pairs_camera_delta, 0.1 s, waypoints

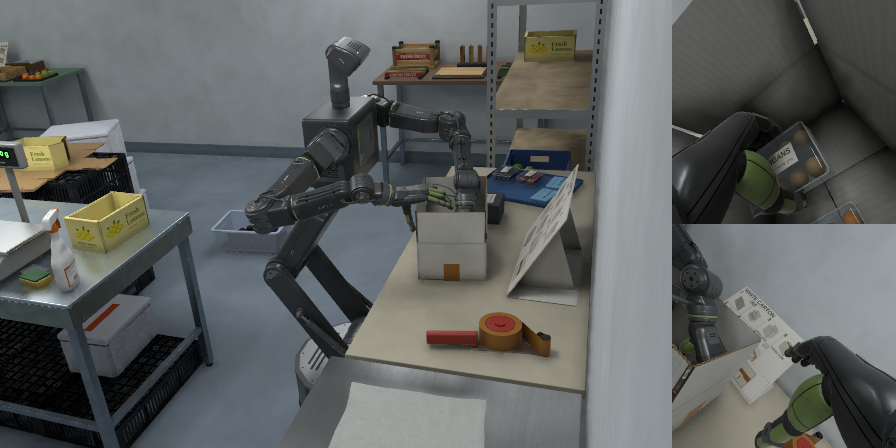R 262 -23 1831, 57 71 42, 81 -58 -13, 96, tips 15 -12 123, 21 106 124, 4 106 125, -12 107 121, -28 104 102. L 385 86 2047, 8 90 43, 20 -44 87, 69, tips 15 -3 124, 21 -87 125, 5 -87 126, -12 -87 122, -28 -90 109. Base. Camera 1845, -9 -90 -42

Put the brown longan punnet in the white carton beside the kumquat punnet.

R: position x=+0 y=-1 z=+0 rotation rx=+0.6 ry=+0.3 rz=+0.2 grip=-1 thumb thumb_x=-1 thumb_y=+0 thumb_z=+0 index index_x=+0 index_y=-1 index_z=+0 middle middle_x=+0 middle_y=+0 middle_z=+0 ring ring_x=+0 ring_y=+0 ring_z=+0 little little_x=+0 little_y=+0 little_z=+0 | L: position x=+3 y=+23 z=+11 rotation rx=+0.1 ry=+0.1 rz=-0.4 grip=-14 thumb thumb_x=+1 thumb_y=-19 thumb_z=+0 index index_x=+0 index_y=+10 index_z=+0 middle middle_x=-1 middle_y=+6 middle_z=-1 ring ring_x=+0 ring_y=+4 ring_z=+0 little little_x=-1 little_y=+0 little_z=+0 | base forward=+0 left=+0 turn_left=+0.0
